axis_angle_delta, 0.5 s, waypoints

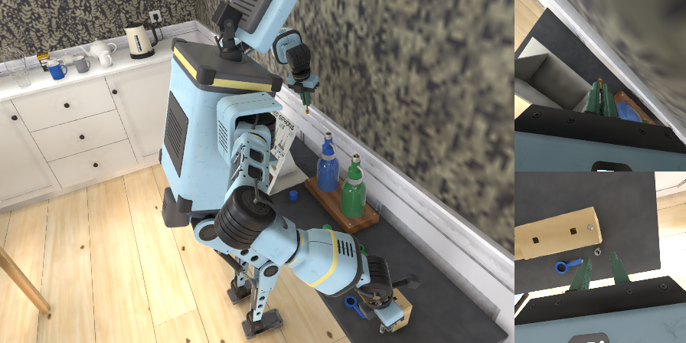R 166 -680 81, 25 -1 -97, 0 -100 1, 33. L 401 98 285, 20 11 -97, 51 -86 1, 5. Base. Camera -232 -1027 941, 26 75 -61, 91 -40 -11

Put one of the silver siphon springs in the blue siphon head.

right position: 0.0 0.0 -0.4; rotation: -0.83 0.37 -0.41 0.2
left position: -3.1 -8.6 7.3; rotation: 0.01 0.17 -0.99 41.0; gripper: 0.1
base: 0.0 0.0 0.0
